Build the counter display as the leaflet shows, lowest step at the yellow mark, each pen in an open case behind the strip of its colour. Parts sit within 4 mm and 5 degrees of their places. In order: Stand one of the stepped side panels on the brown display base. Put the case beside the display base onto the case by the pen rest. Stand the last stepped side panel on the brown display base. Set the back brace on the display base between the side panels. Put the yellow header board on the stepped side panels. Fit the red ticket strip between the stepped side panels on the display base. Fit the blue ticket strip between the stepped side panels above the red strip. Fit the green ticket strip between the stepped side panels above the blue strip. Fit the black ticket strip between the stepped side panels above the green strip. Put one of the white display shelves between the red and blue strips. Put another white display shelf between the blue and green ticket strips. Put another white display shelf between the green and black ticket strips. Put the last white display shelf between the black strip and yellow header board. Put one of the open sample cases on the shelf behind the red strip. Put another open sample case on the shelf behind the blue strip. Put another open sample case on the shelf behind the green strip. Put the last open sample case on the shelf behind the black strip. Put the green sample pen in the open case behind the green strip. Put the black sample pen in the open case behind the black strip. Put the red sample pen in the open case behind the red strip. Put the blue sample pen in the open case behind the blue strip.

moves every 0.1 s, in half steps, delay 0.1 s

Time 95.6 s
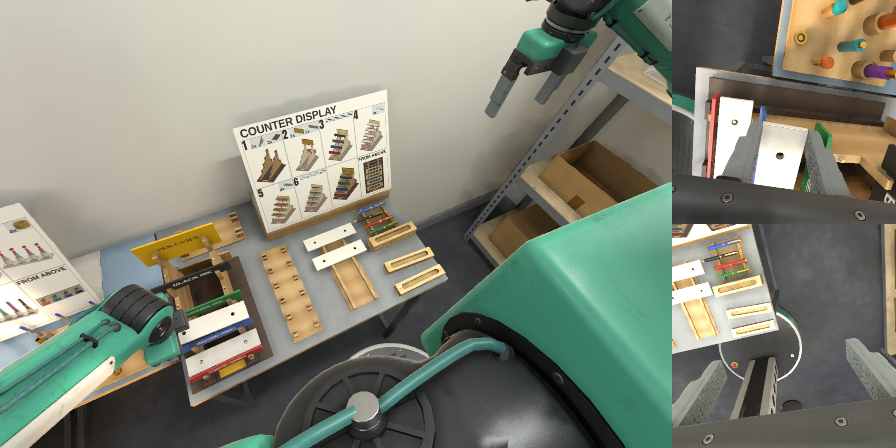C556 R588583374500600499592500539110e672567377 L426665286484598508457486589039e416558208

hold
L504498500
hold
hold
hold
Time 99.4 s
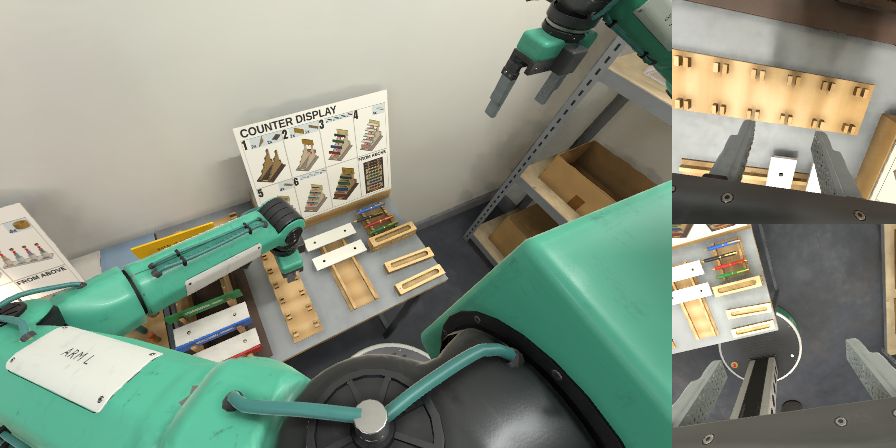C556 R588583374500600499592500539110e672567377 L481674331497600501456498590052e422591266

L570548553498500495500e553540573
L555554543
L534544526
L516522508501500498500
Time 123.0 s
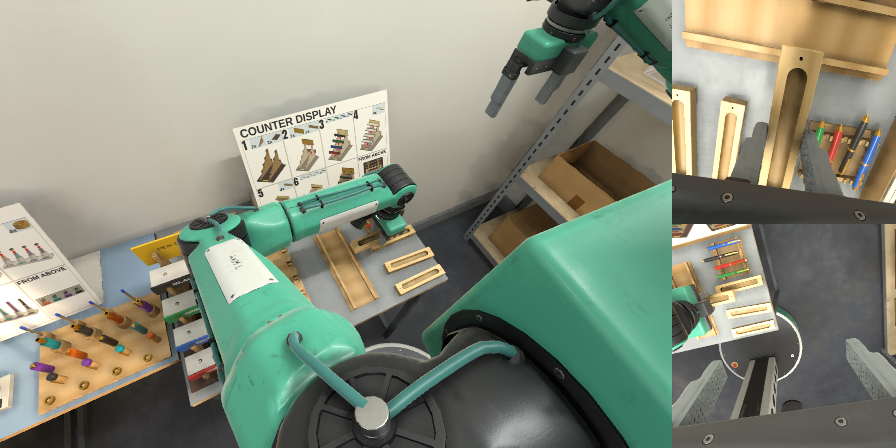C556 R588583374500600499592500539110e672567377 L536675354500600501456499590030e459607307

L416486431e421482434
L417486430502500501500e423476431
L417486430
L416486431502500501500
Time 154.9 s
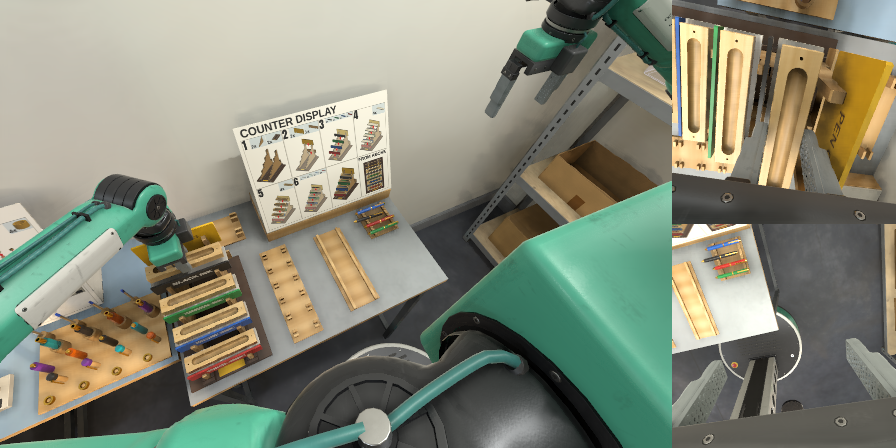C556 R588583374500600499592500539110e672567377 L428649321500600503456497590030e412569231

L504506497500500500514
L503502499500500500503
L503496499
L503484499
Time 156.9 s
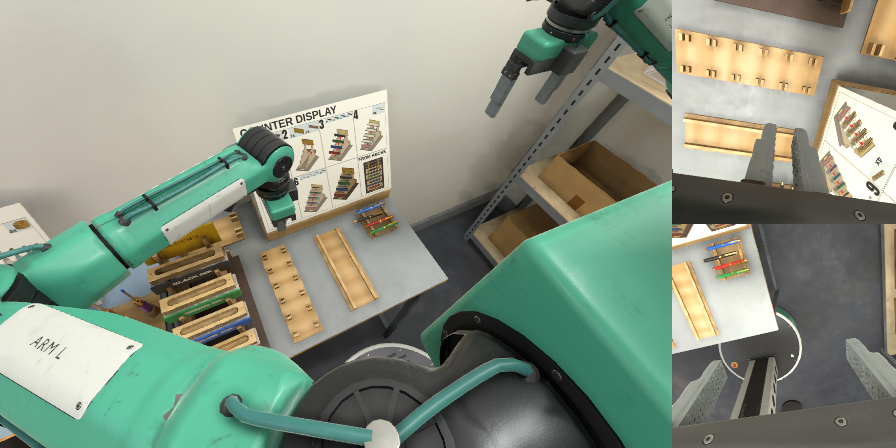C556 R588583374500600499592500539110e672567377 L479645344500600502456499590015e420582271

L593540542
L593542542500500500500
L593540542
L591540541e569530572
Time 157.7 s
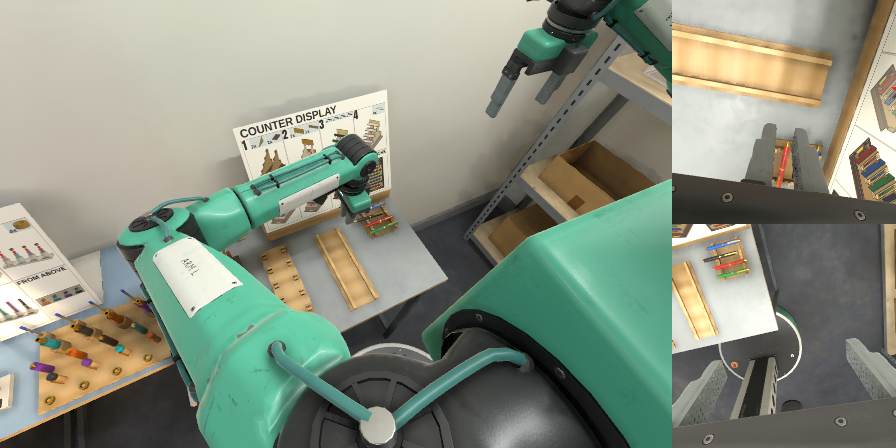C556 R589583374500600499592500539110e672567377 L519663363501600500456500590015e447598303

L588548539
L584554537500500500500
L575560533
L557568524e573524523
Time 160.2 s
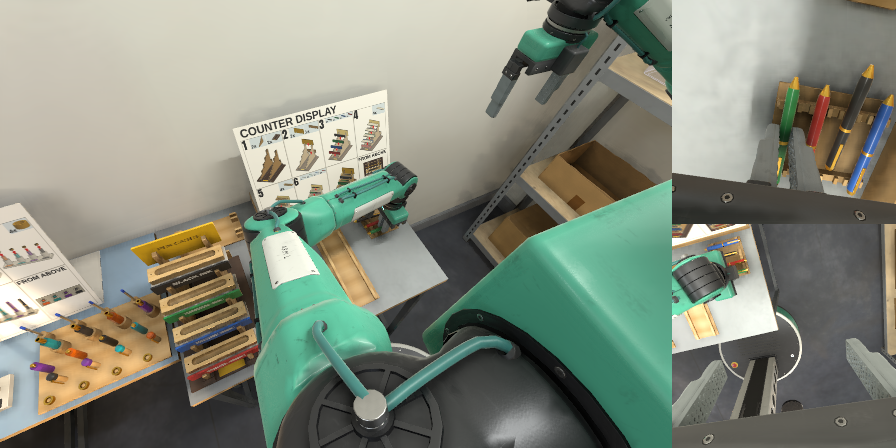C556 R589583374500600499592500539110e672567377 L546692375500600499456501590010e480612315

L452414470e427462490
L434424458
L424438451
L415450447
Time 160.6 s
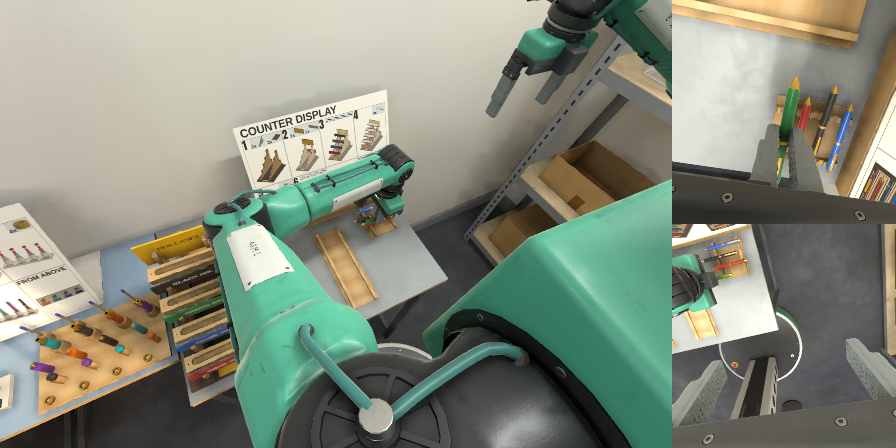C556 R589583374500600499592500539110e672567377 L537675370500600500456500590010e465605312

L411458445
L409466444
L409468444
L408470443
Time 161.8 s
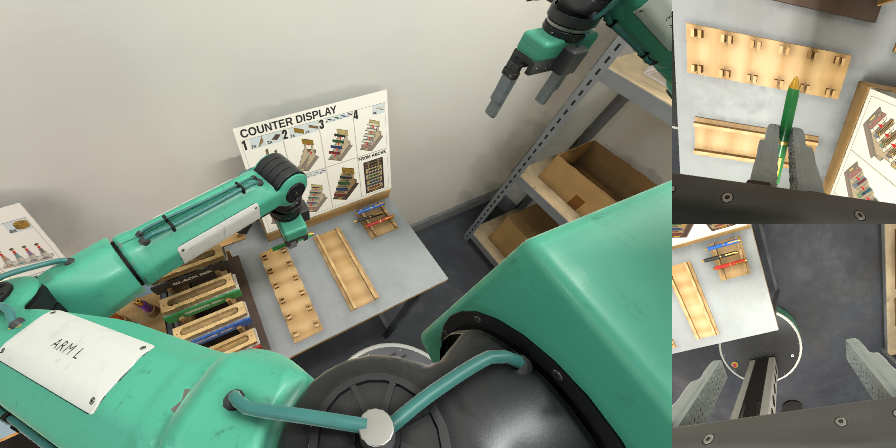C556 R588583374500600499592500539110e672567377 L480653336501600500456501590010e419585266

L411470445e473448415
L409470444
L409472444
L409480444499500502500
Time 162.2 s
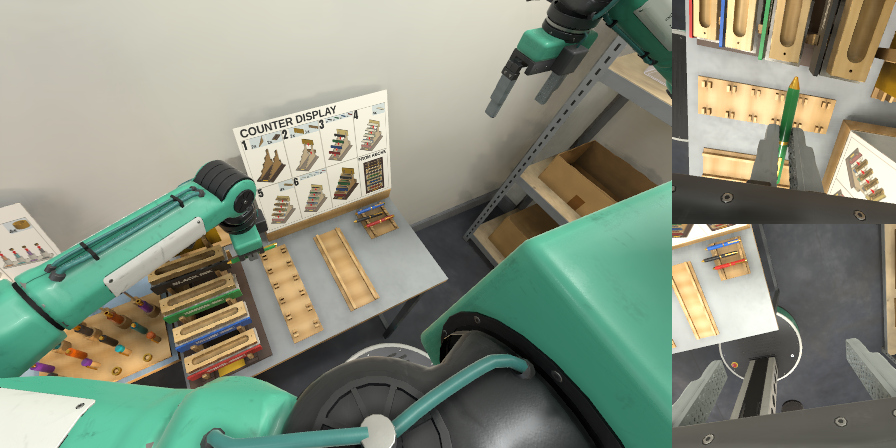C556 R588583374500600499592500539110e672567377 L461646324502600500456501590010e413574246

L409490444
L417512448
L427534453
L452556467
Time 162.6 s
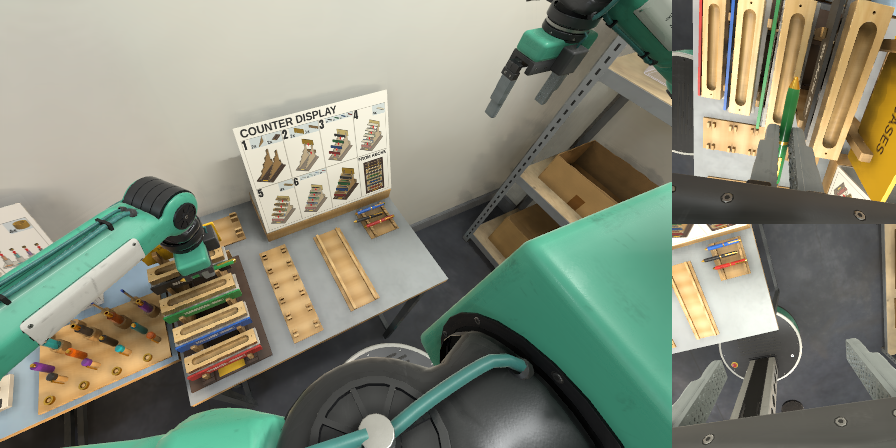C556 R588583374500600499592500539110e672567377 L440646312501600500456501590010e412565225

L473564482
L492544494
hold
hold
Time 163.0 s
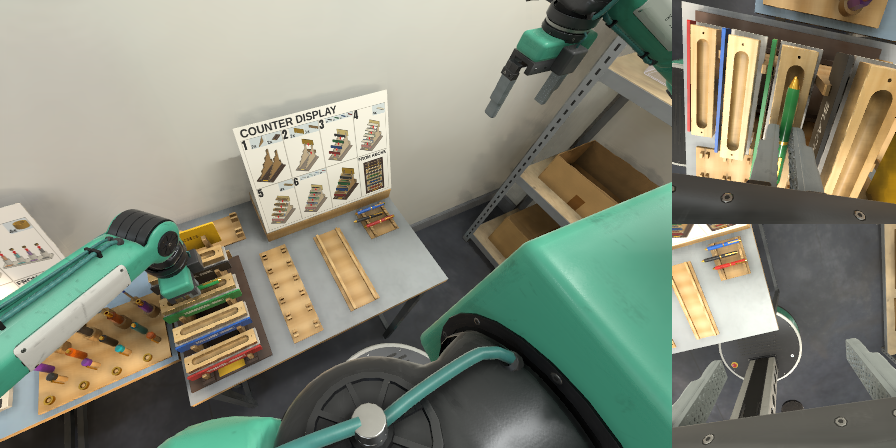C556 R588583374500600499592500539110e672567377 L434657308501600499456501590010e413567224

L502496496
L502498496
L503504499
L503510499497502501500
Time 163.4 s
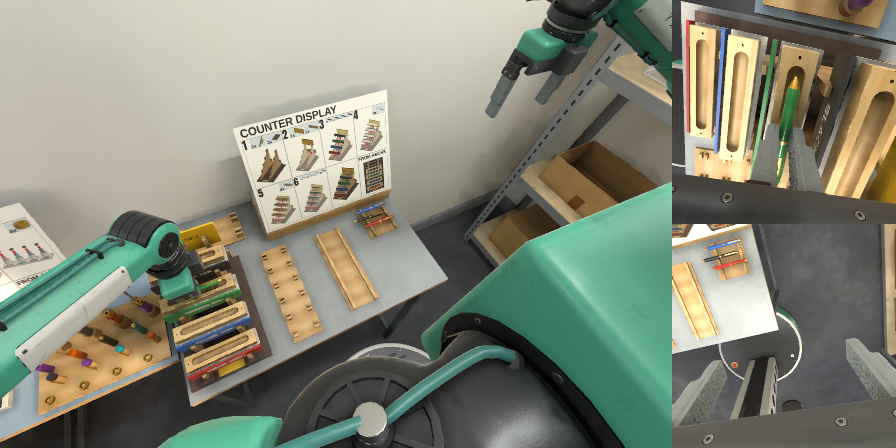C556 R588583374500600499592500539110e672567377 L434657308501600500456501590010e413567224

L503510499
L503506499
hold
L503498499502500501504
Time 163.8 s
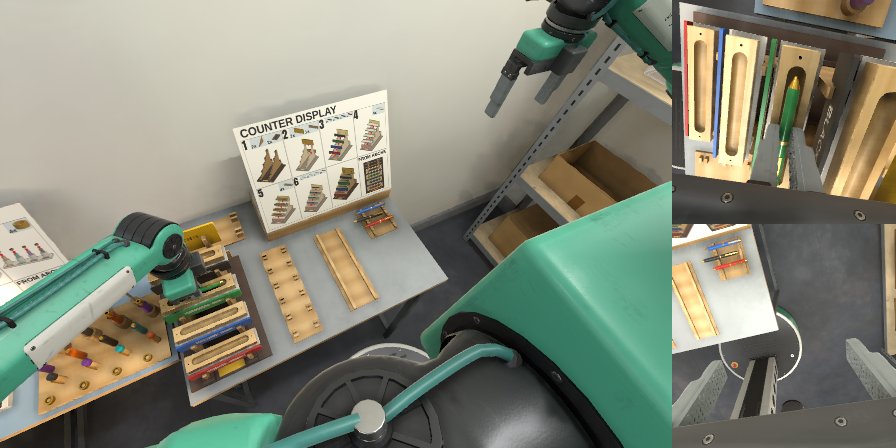C556 R588583374500600499592500539110e672567377 L435659308501600498456502590010e413568225

hold
L503492499
L507458504
L515424510
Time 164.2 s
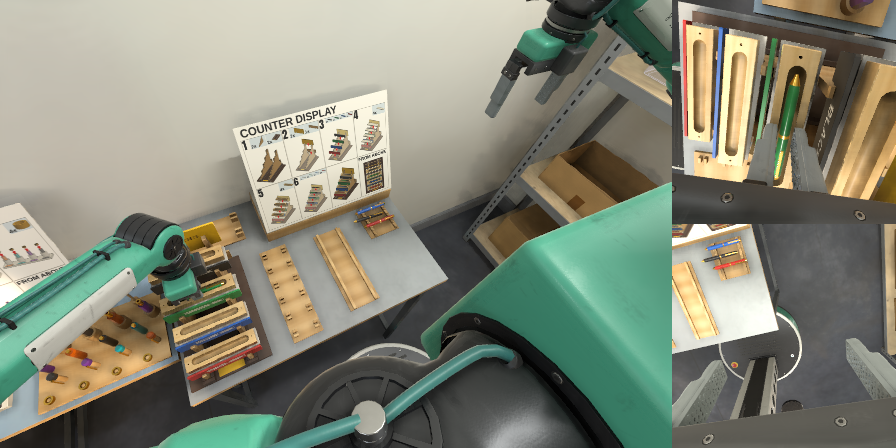C556 R588583374500600499592500539110e672567377 L435658308500600499456501590014e413568225

L535422524499498502500
L556440539e494504548
L575472555497500501500
L584500564498500504500
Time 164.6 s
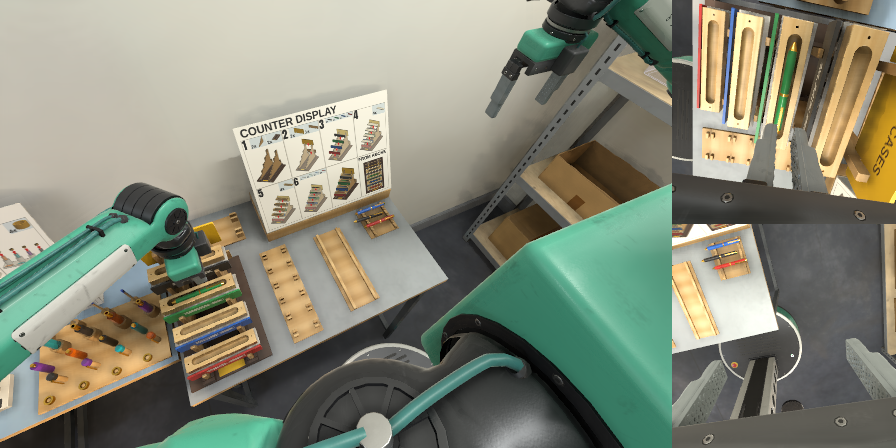C556 R588583374500600499592500539110e672567377 L441644313500600499456501590014e412566229

L588522566
L588532561499500502500
L587538559499500502500
L586540561499500502505e530546606
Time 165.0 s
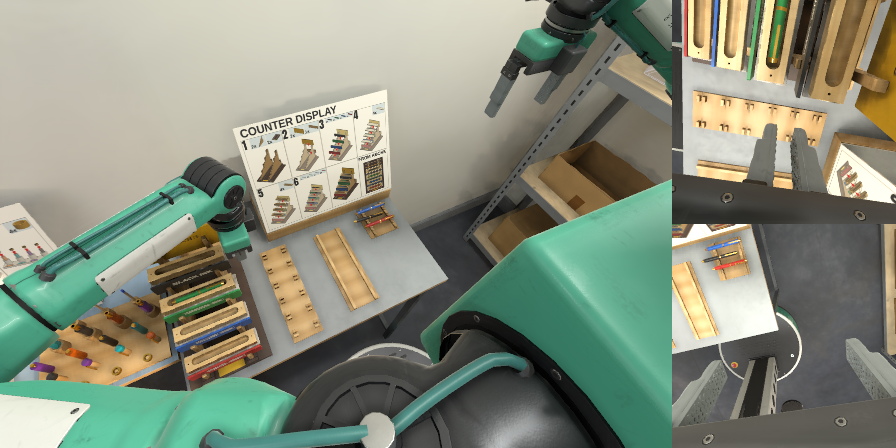C556 R588583374500600499592500539110e672567377 L459648327498600497456501590014e414576250

L584540560499500502500
L584538560501500503497
L584538560501500503500
L586538561499500502500
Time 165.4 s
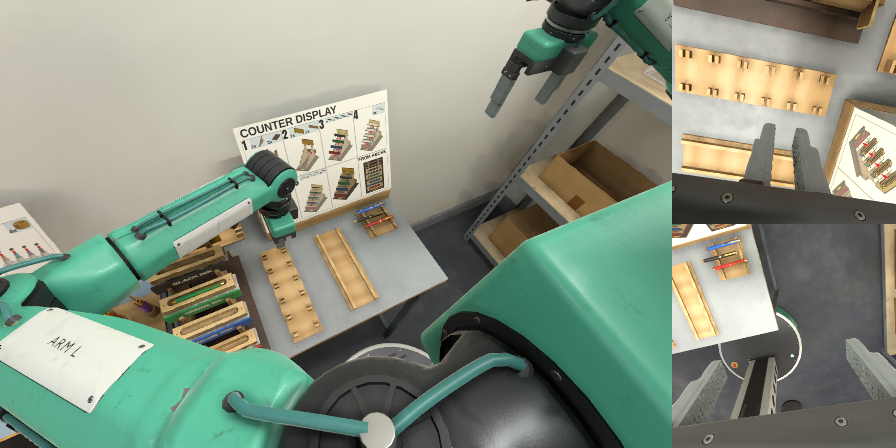C556 R588583374500600499592500539110e672567377 L477656340496600496456501590016e421586271

L584538560498500504500
L584540560
L583540561501500503500e573528583
L583538561501500503500
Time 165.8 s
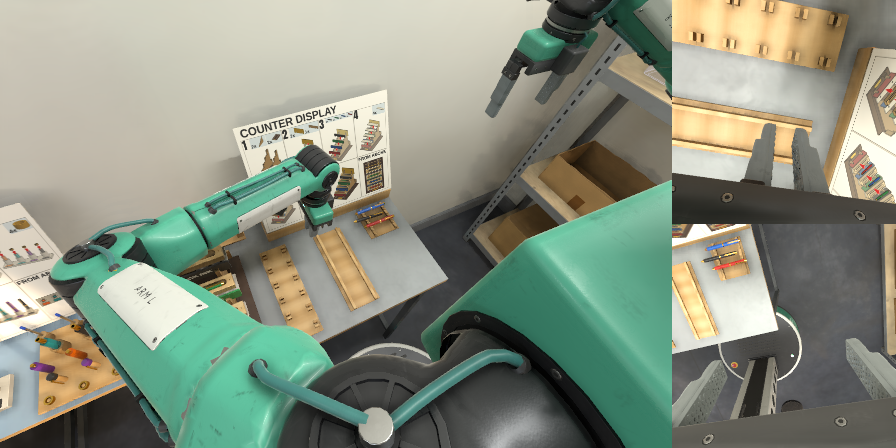C556 R588583374500600499592500539110e672567377 L495665354494600495456502590016e435595290

L583536561501500503500
L582538559500500504500
L582540559
L582540559499500502500
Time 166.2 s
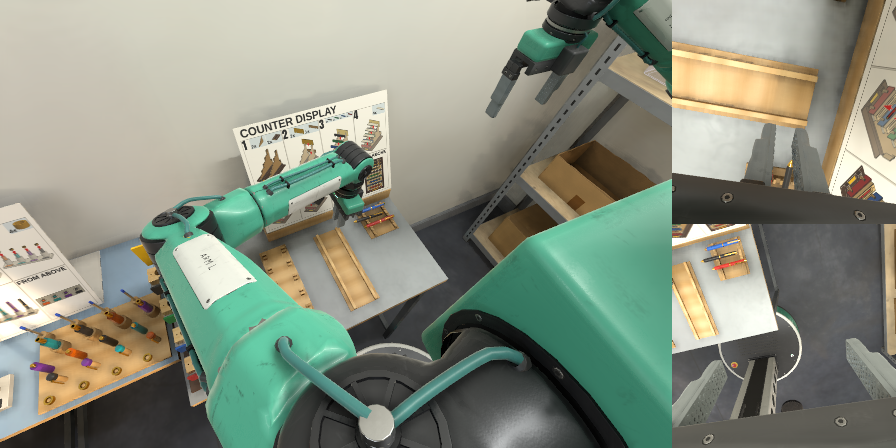C556 R589583374500600499592500539110e672567377 L513674367491599494455501590016e453601306

L582540561499500502500
L580538560501500503500
L572538553501500503500
L559536543
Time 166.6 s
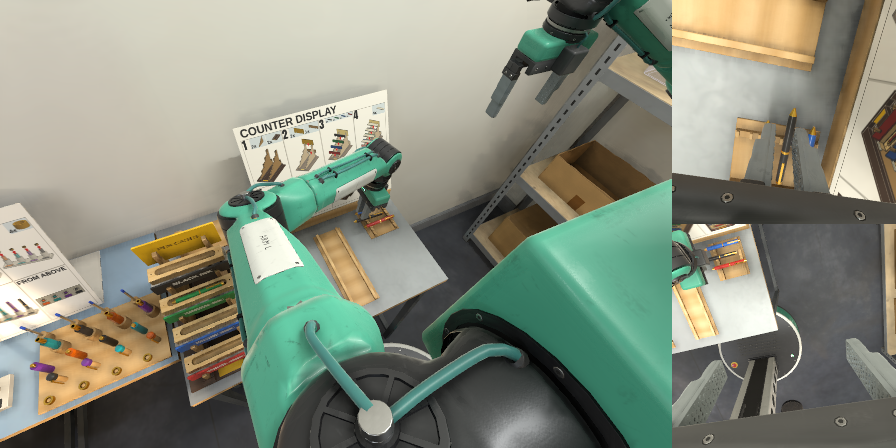C556 R589583374500600499592500539110e672567377 L531683381489599493455501589016e475605318

L533522523
hold
hold
hold
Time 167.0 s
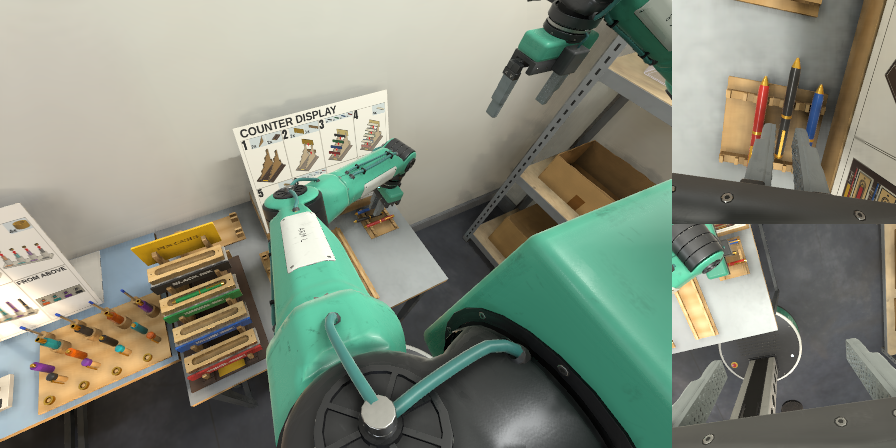C556 R589583375500600499592500539110e672567377 L540688387488599493455501589016e489606322

hold
L501498498
hold
L501498498
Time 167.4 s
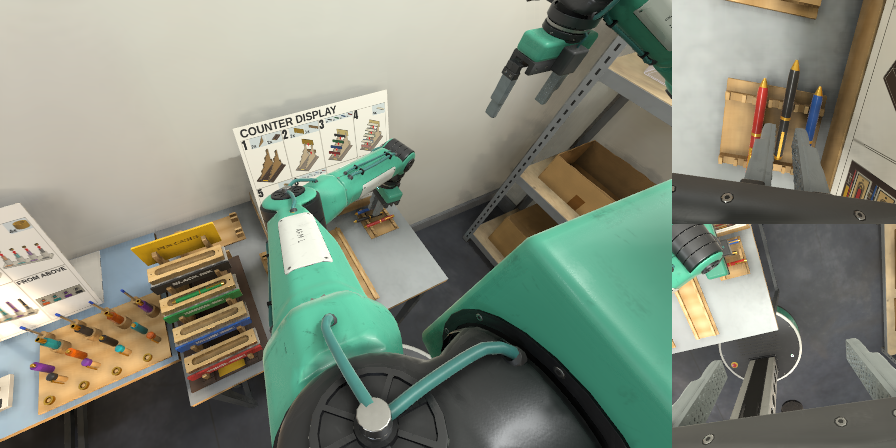C556 R589583374500600499592500539110e672567377 L539688387489599493455501589016e488606322

hold
hold
hold
L496514496
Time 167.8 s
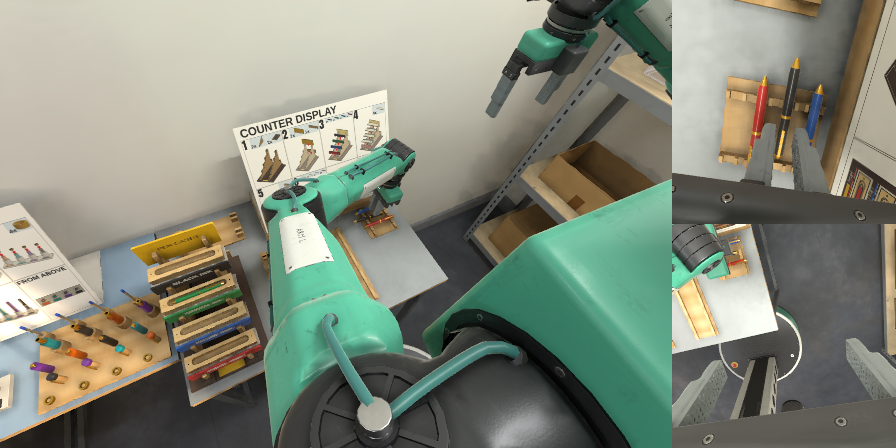C556 R589583374500600499592500539110e672567377 L540688387489599493455501590016e488606322

L493530496e512504499
L493534496
L495526497
L496516494
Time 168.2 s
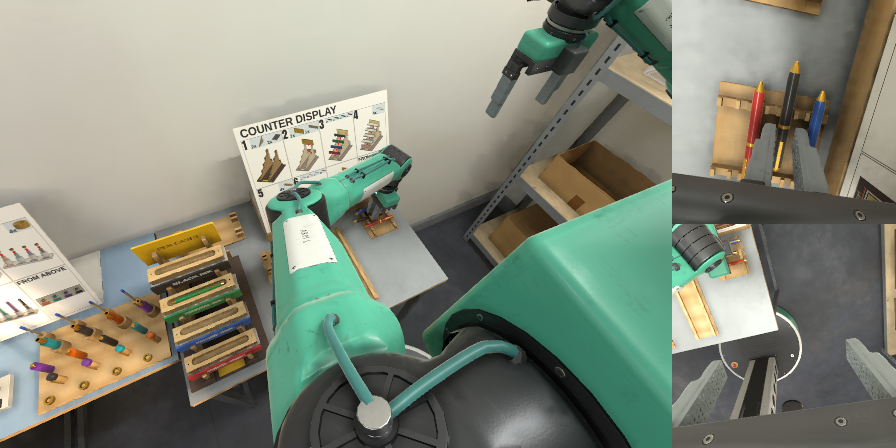C556 R589583374500600499592500539110e672567377 L539694387488599493455501589016e490607322

L498506495
L499500497502500501500
hold
hold
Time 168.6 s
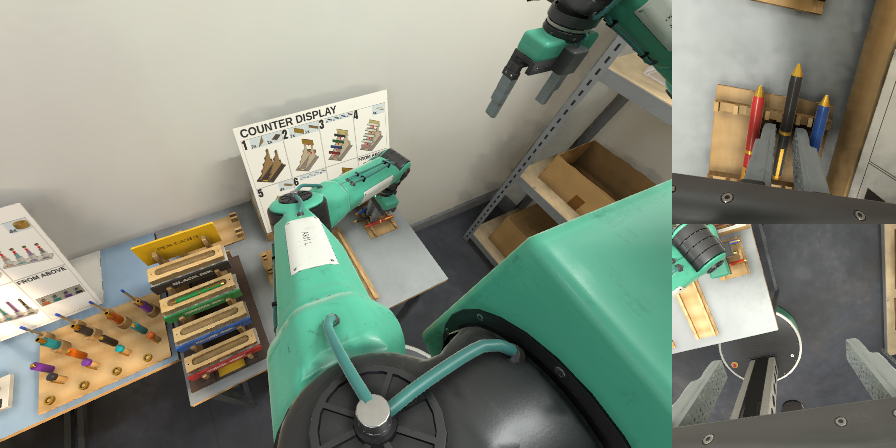C556 R589583374500600499592500539110e672567377 L538696387488599494455500590016e491608321

L498498499500500500492
hold
hold
hold
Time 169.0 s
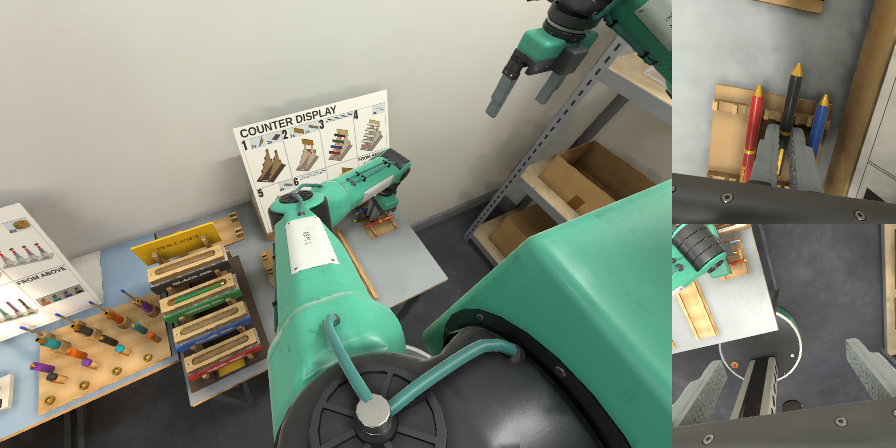C556 R589583374500600499592500539110e672567377 L538696387488599494455500590010e491608321

L498494495
L493472492
L482450487
L457438474501500498500
L435440459502500496500
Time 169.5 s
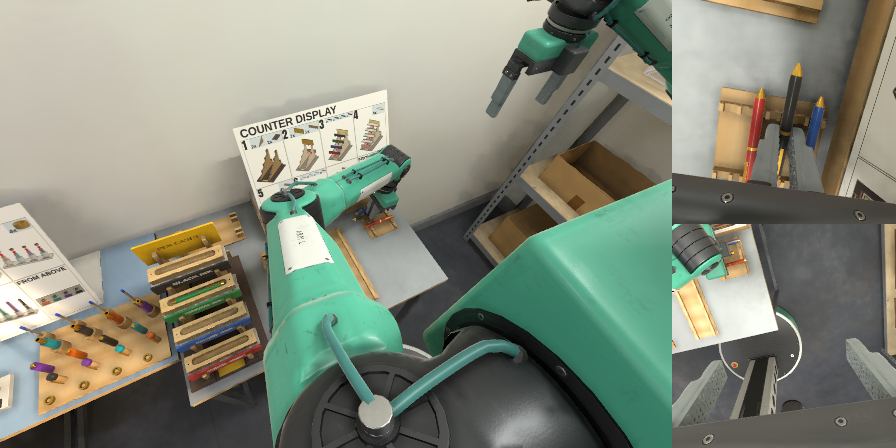C556 R589583374500600499592500539110e672567377 L537690386488599494456500590010e486607321

L419440451
L417444448499502497500e399474461
L416444445499502497500e401470456
L415444447500500496500e407472449
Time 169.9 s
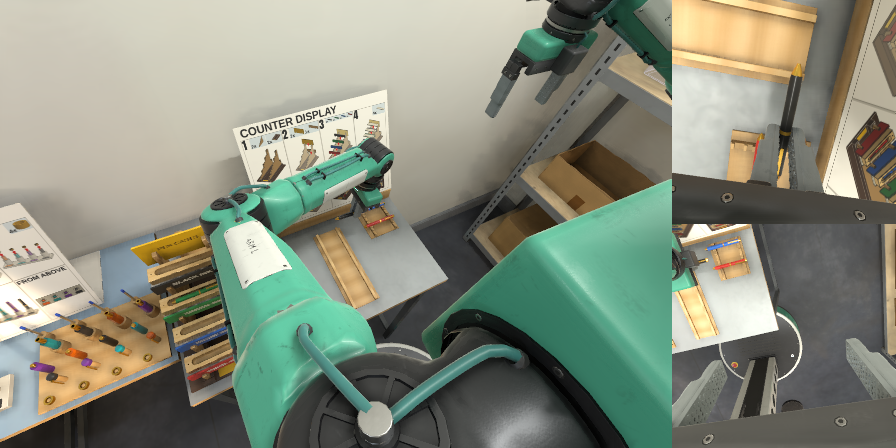C556 R588583374500600499592500539110e672567377 L521678376490599495456500590010e464603313

L415446447e411470445
L415448447501500498500
L415446447502500496500
L415446447
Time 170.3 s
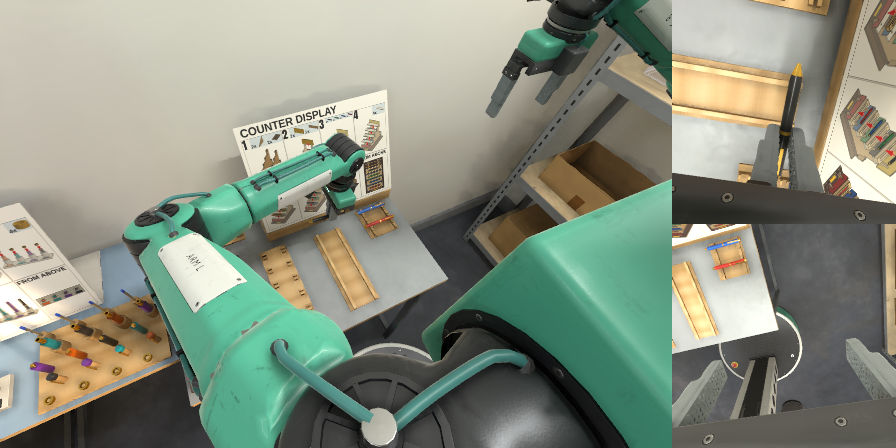C556 R589583374500600499592500539110e672567377 L504667366492600496456500590010e444596301

L415446447499500497500
L415448447499500497500
L415446447
L417448448501500498500e446454424
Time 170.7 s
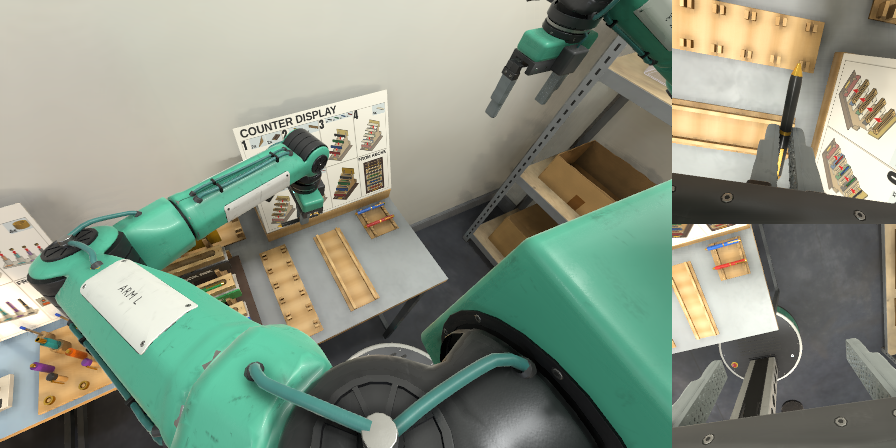C556 R588583374500600499592500539110e672567377 L485656355494600497456500590010e429589285

L417448448502500496500
L417446448
L417446448499500497500
L416446449
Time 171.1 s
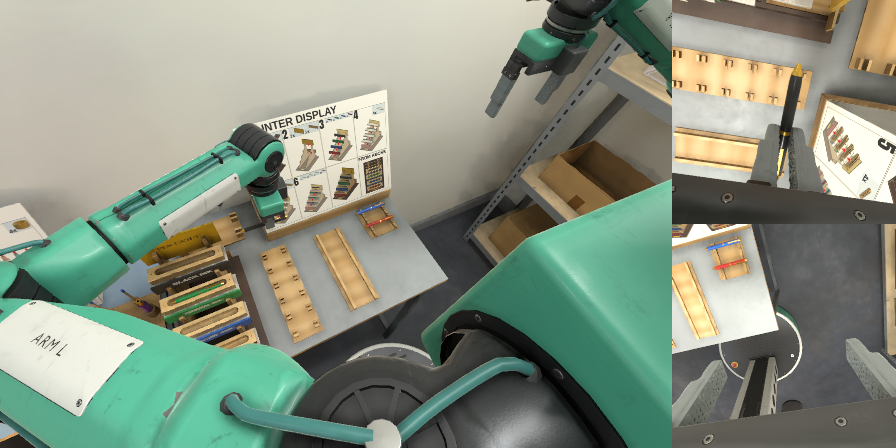C556 R588583374500600499592500539110e672567377 L467644344496600498456500590010e418579268

L416448449501502498500
L416450449
L413464446501500498500
L414482444499500497500
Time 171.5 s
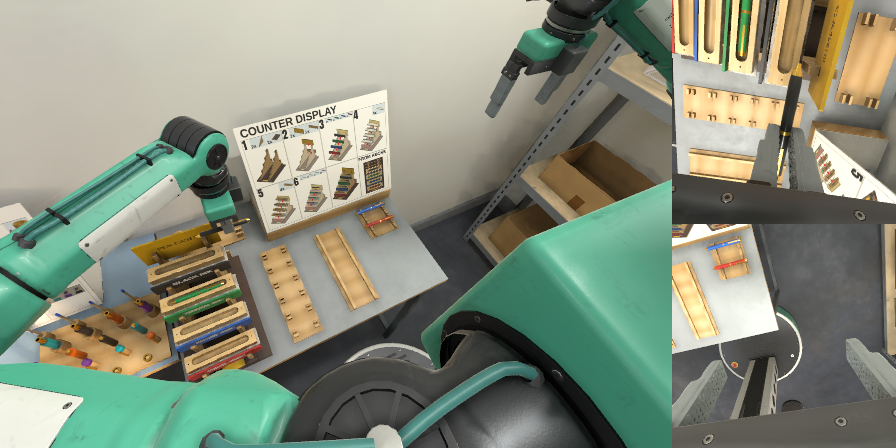C556 R588583374500600499592500539110e672567377 L449634333498600499457500590010e412571249

L426514452499500497500
L441544462501500498500
L462568477
L482574487e501508498
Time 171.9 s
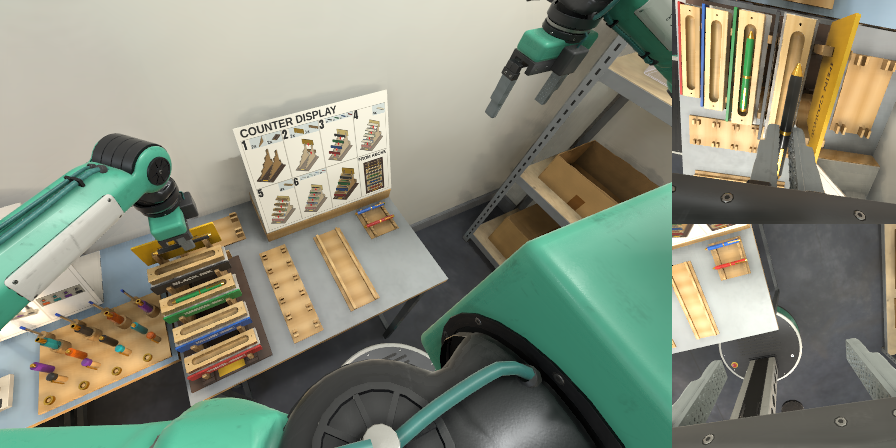C556 R588583374500600499592500539110e672567377 L433636324500600499457501590010e412567234

L496548494e501508507
hold
hold
L503496499
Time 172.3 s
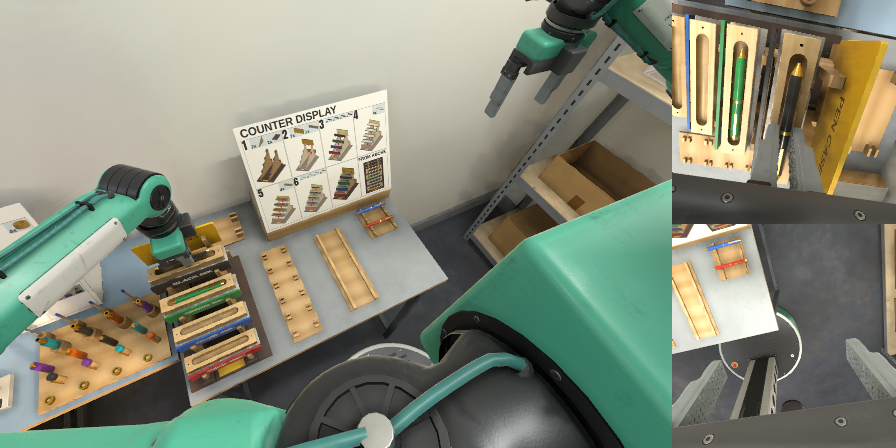C556 R588583374500600499592500539110e672567377 L430647322500600499457501590010e412568234

L503500499
L502506501
L504512502
L504510502
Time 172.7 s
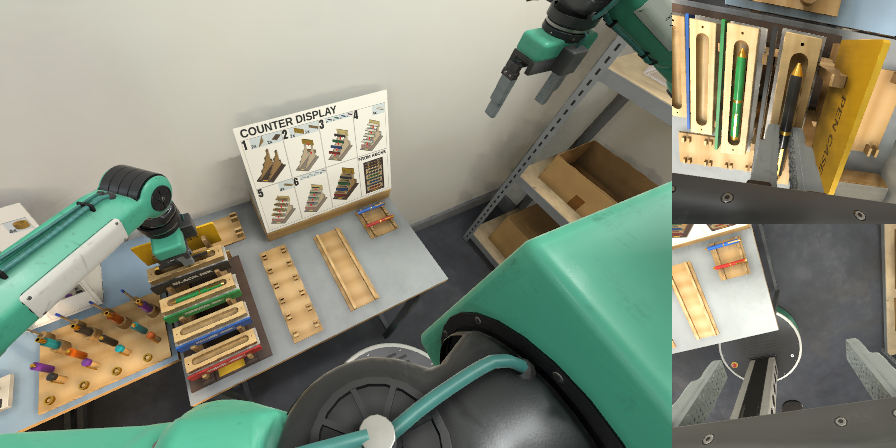C556 R588583374500600499592500539110e672567377 L431647322500600499457501590010e412568234

L503506499
L501502498
L501500498500500500504
hold
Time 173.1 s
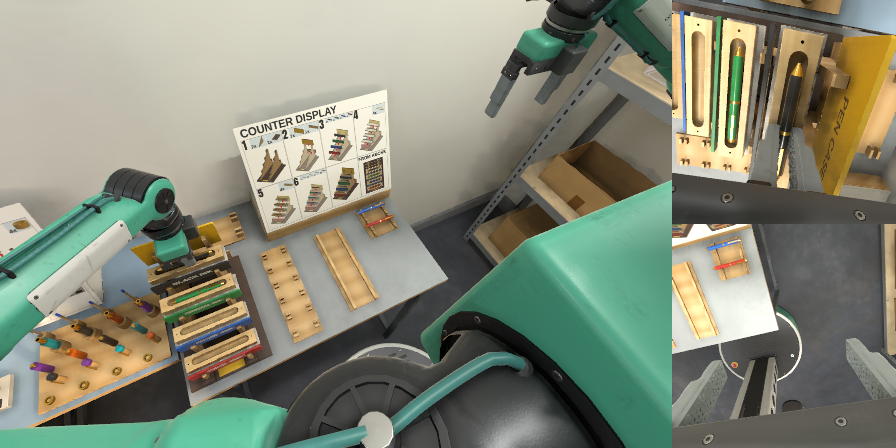C556 R588583374500600499592500539110e672567377 L431649322500600499457501590010e412569235

hold
hold
L504494500
L513470502502500501500
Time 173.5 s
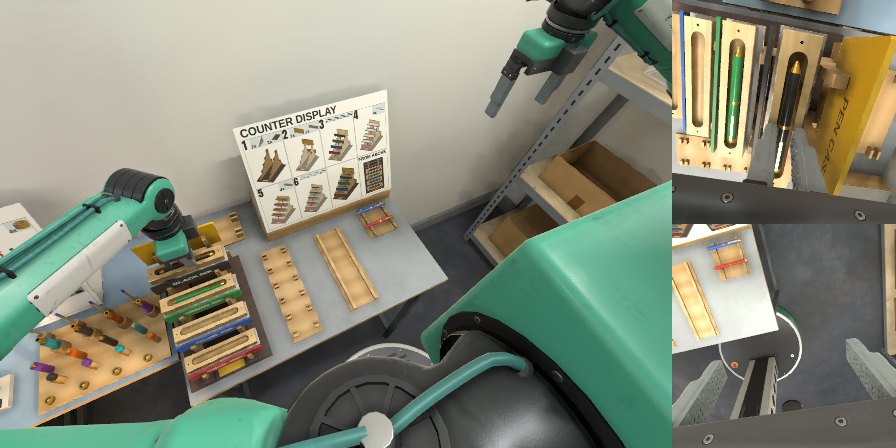C556 R588583374500600499592500539110e672567377 L431649323500600499457501590014e412569235

L525446508504500500500
L551452523506498501500
L576476536509498504500
L591502545511500505500
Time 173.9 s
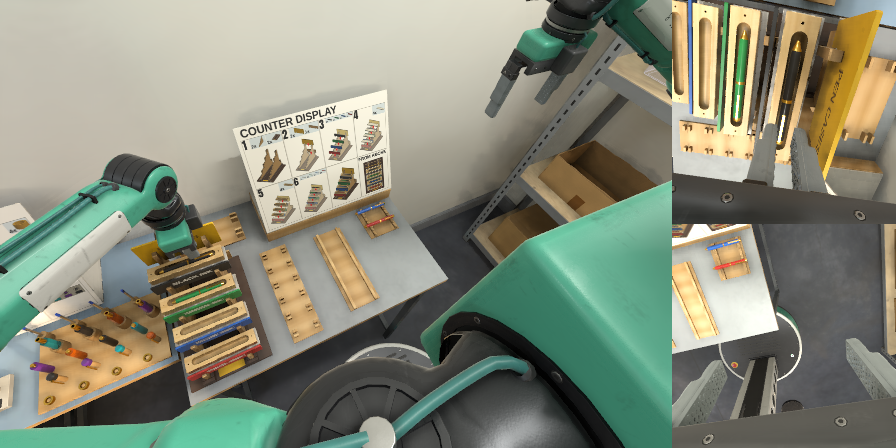C556 R588583374500600499592500539110e672567377 L436641325500600502457498590014e412568236

L597518548511500505500e507532571
L598528546511500505500e513536578
L596532545513500506500
L595536543511500505500
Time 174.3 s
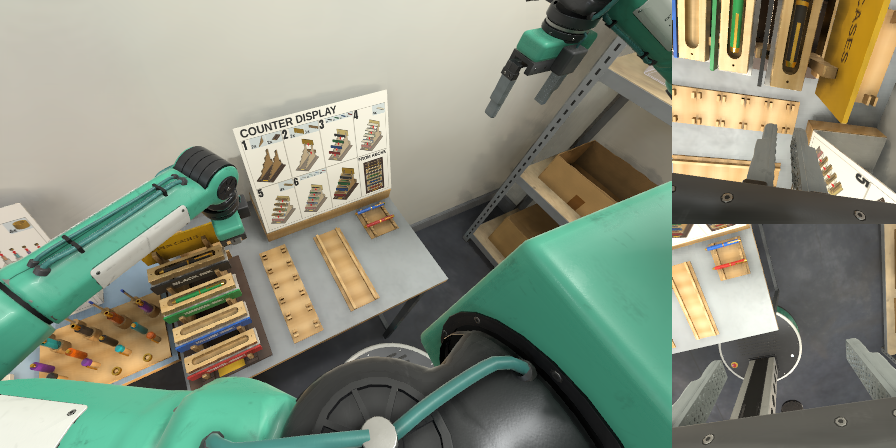C556 R588583374500600499592500539110e672567377 L456644335495599509457490589014e413575250

L595534543512500504505
L595534543513500504500
L595534543513500506500
L597534543511500505500e549550582
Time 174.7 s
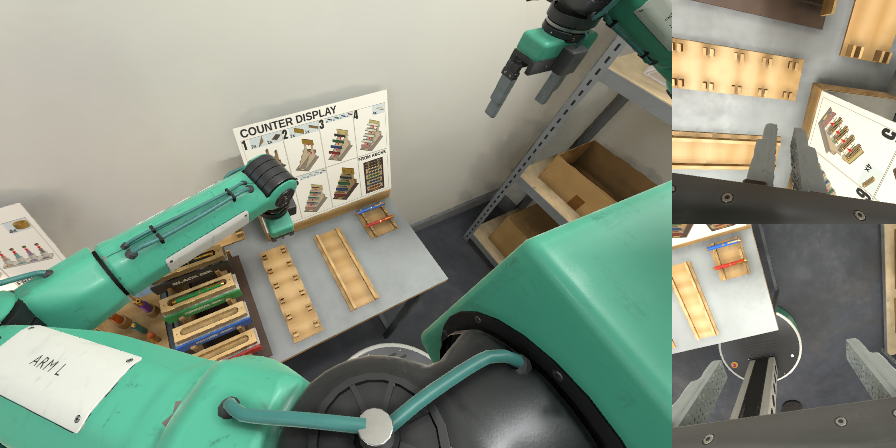C556 R588583374500600499592500539110e672567377 L476652345492598518457480588014e419586265

L594534544512500504500e554546580
L594534544511500505497e558546576
L594534544513500506500e566548573
L595534543513500506500e573546570
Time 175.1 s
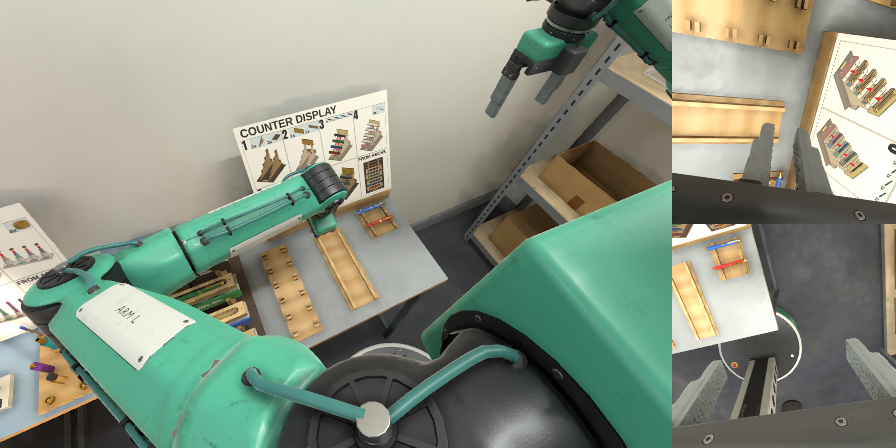C556 R588583374500600499592500539110e672567377 L496660355488596525458472586019e431596282

L592534544511500505500e574542566
L593534542511500505500e581540562
L593534542513500506500e583538557
L593534542513500506500e588534552
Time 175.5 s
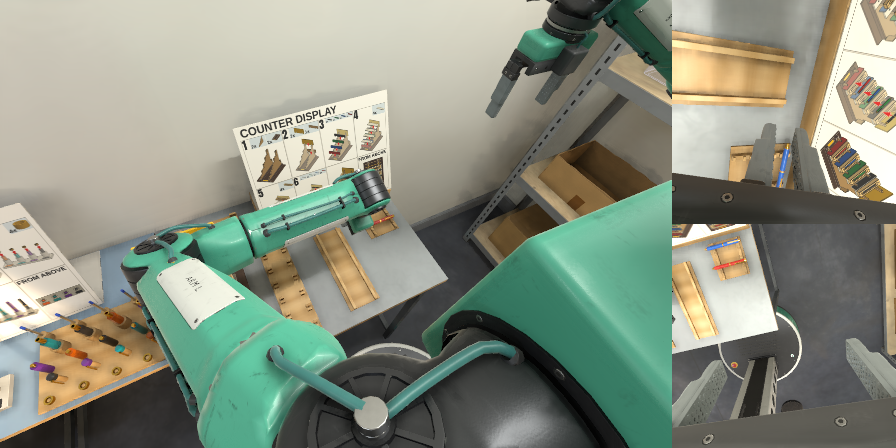C556 R589583374500600499592500539110e672567377 L516668364484593533459463583016e447605297

L590538543512500504500e591532547
L587546541512500504500e591532541
L580554537511500505500
L562562528507500504500
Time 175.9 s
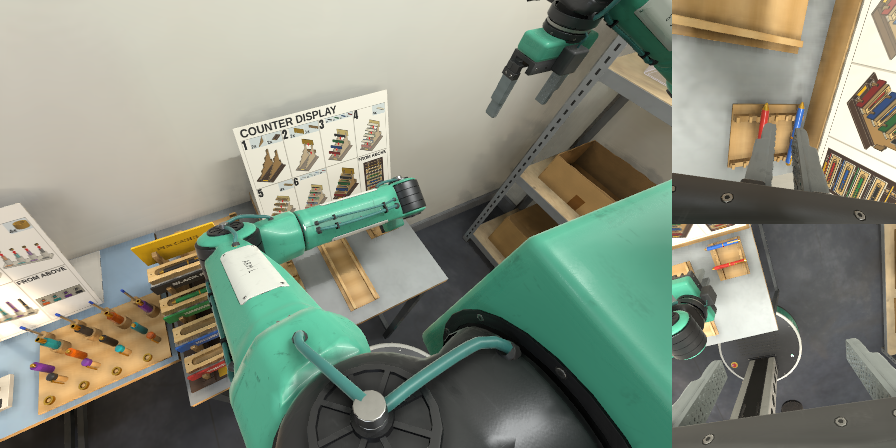C556 R589583374500600499592500539110e672567377 L536677374480589541460455580016e467613307

L542560519505500503500
L519540507
hold
hold
